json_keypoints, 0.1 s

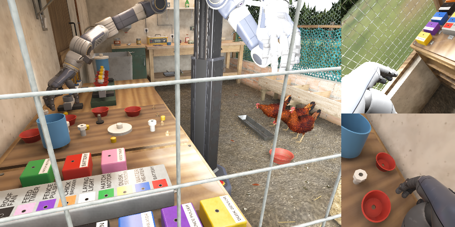R 685 -85 936, -1 0 -100, 100 3 -1, 81, tips 15 -2 125, 24 95 126, 6 95 125, -10 40 66, -21 39 59. L 322 552 1109, 0 0 -100, -77 -64 0, 96, tips 15 12 123, 21 -106 124, 4 -106 125, -13 -107 122, -28 -104 102. Base. Camera 953 811 1221, -64 -67 -38, -72 69 -2
{"right": {"points": [686.1, -84.2, 1056.2, 634.3, -85.9, 936.7, 735.6, -83.2, 935.8], "thumb": [15.0, -1.6, 124.7], "index": [23.8, 94.8, 125.6], "middle": [6.0, 94.8, 125.3], "ring": [-10.0, 40.1, 66.1], "little": [-21.3, 38.8, 59.5]}, "left": {"points": [322.7, 552.4, 1229.3, 277.9, 515.2, 1109.4, 366.8, 589.6, 1109.2], "thumb": [15.0, 12.0, 123.1], "index": [21.1, -105.7, 124.2], "middle": [4.0, -106.2, 125.3], "ring": [-12.5, -106.9, 121.5], "little": [-28.1, -104.4, 102.2]}, "base": [0.0, 0.0, 0.000]}

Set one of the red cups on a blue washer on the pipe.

{"right": {"points": [697.0, -61.8, 1041.9, 646.3, -64.6, 921.9, 747.6, -59.0, 921.9], "thumb": [15.1, -1.3, 124.1], "index": [23.8, 94.6, 125.7], "middle": [6.5, 94.8, 125.3], "ring": [-9.8, 40.2, 65.6], "little": [-20.7, 38.9, 59.5]}, "left": {"points": [322.5, 552.4, 1229.4, 277.7, 515.1, 1109.5, 366.6, 589.6, 1109.2]}}
